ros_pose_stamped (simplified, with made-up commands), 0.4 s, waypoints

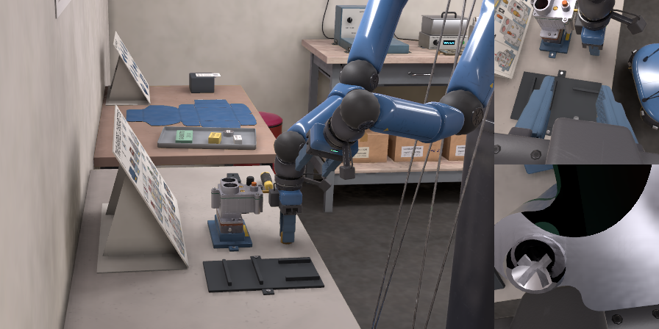R 510 -20 20, 0 0 -100, -32 -95 0, 27. L 560 165 255, 0 -71 -71, -93 26 -26, 50. Base. Camera 1401 1511 746, -43 -85 -30, -89 45 2
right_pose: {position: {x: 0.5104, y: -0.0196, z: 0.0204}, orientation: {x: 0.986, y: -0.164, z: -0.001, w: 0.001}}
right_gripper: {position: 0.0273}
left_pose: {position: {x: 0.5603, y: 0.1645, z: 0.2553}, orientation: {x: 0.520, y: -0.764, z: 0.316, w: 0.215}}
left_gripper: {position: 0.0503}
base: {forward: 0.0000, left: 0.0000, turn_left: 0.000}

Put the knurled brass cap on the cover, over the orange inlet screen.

right_pose: {position: {x: 0.5126, y: -0.0203, z: 0.0560}, orientation: {x: 0.997, y: -0.073, z: 0.031, w: -0.012}}
right_gripper: {position: 0.0003}
base: {forward: 0.0001, left: 0.0000, turn_left: 0.000}
